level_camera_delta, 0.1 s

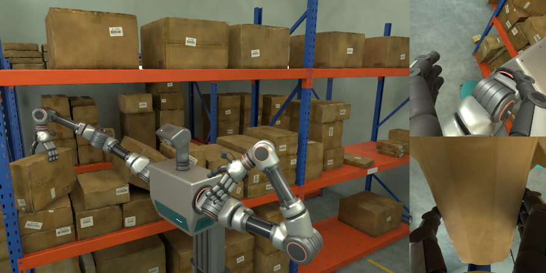R -894 474 1600, -8 100 -4, 97 6 -25, 118, tips 0 -67 146, 23 69 147, 0 68 147, -23 68 146. L 27 428 1061, -78 61 12, -5 -25 97, 116, tips 0 68 145, 23 -66 147, 0 -66 147, -23 -66 147. Base. Camera 1997, 0 22 98, 100 0 0

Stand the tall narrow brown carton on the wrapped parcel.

R503482496500499501485t500530504i500488504m500484503r500477504 L502500499500500500501t500500500i500500500m500500500r500500500 B500500500
